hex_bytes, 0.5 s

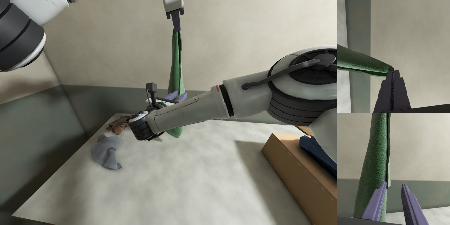R 51 193 464, 46 4 89, 89 0 -46, 33. L 32 -58 533, 19 50 85, -14 -84 53, 2. Base. Head 6 31. Camera 1359, 0 52 85, 100 0 0

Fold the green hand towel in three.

80C7FC8AD800800800BD7800800800800800800FCC800800800800800
